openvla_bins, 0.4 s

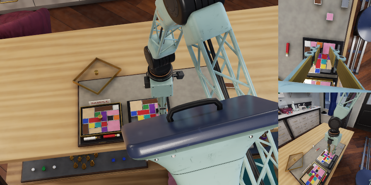R 94 68 1722, 7 59 80, 6 80 -60, 36. Base. Camera 2301, -8 -59 -80

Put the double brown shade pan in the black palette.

196 96 142 129 136 136 52 128 128 128
